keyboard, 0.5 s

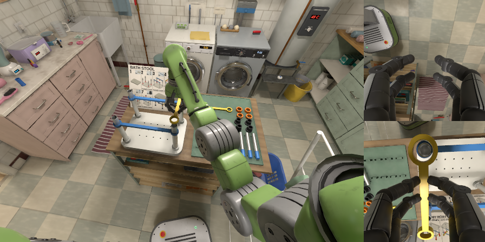R -22 519 479, 0 100 -1, -98 0 18, 9, tips 18 -13 145, 18 12 145, -18 12 145, -18 -13 145. L -596 661 -43, 0 100 0, -100 0 9, 34, tips 18 25 146, 18 -25 146, -18 -25 147, -18 25 147. Base. Head -9 52. Camera 823, 0 79 61, 100 0 0

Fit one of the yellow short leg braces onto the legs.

R> a3 f24 s1 q1 x9
